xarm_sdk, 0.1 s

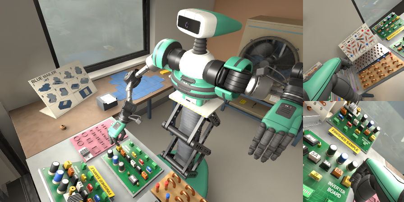R 470 -137 51, 1 1 -100, 100 1 1, 0, tips 21 44 80, 17 48 124, 6 44 74, -10 40 66, -22 39 60. L 296 421 393, 0 -1 -100, -100 0 0, 96, tips 15 12 123, 21 -106 124, 4 -106 125, -13 -107 122, -28 -104 102. Base. Camera 775 449 783, -56 -60 -57, -73 69 0
right.set_servo_cartesian([470.4, -137.2, 50.8, 179.6, -0.4, 90.8])
right.set_gripper_position(0)
right.move_thumb(21.0, 44.3, 80.2)
right.move_index(17.1, 48.3, 124.4)
right.move_middle(5.9, 43.8, 74.3)
right.move_ring(-9.9, 40.2, 66.5)
right.move_little(-22.2, 38.9, 59.5)
left.set_servo_cartesian([296.1, 420.6, 393.4, 179.9, -0.4, -89.9])
left.set_gripper_position(850)
left.move_thumb(15.1, 12.0, 123.1)
left.move_index(21.1, -105.7, 124.2)
left.move_middle(4.0, -106.2, 125.3)
left.move_ring(-12.5, -106.9, 121.5)
left.move_little(-28.1, -104.4, 102.2)
base.move(0.0, 0.0, 0.0)

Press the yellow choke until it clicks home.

right.set_servo_cartesian([472.3, -124.8, 58.6, 180.0, -0.1, 90.8])
right.move_thumb(21.4, 43.9, 80.8)
right.move_index(16.4, 50.8, 125.2)
right.move_middle(5.9, 43.8, 74.2)
right.move_ring(-10.0, 40.2, 66.4)
right.move_little(-22.0, 38.4, 60.0)
left.set_servo_cartesian([296.6, 420.3, 393.9, 180.0, -0.4, -89.9])
base.move(-0.1, 0.0, 0.0)
